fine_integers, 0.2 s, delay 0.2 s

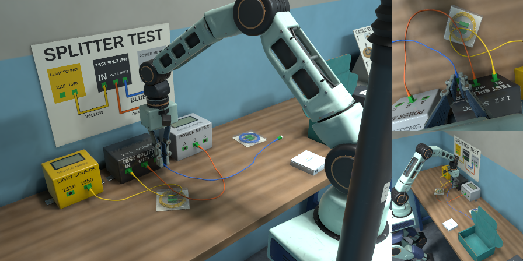R 541 214 56, 0 1 -100, -13 99 1, 8. Base. Camera -343 555 617, 79 -41 -45, -48 -88 -4
54066,21410,5575,-2008,31331,216,805,0,0,0

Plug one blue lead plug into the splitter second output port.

54808,21499,5599,-2119,31345,69,3,5,0,-1
